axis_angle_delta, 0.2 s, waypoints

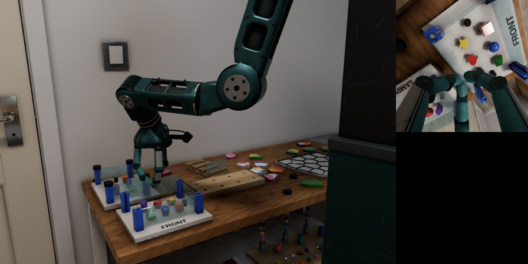R 397 142 78, -7 11 -99, -32 94 13, 1, tips 0 -8 150, 10 6 152, -6 3 150. Base. Camera -283 516 381, 77 -60 -22, -62 -78 -3

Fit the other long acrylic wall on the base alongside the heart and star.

position: 0.0 0.0 -1.3; rotation: 0.64 -0.75 0.18 0.1; gripper: 0.0; thumb: 0.0 0.4 -0.3; index: -1.4 -0.8 -0.9; middle: 0.9 -0.5 -0.6
base: 0.0 0.0 0.0
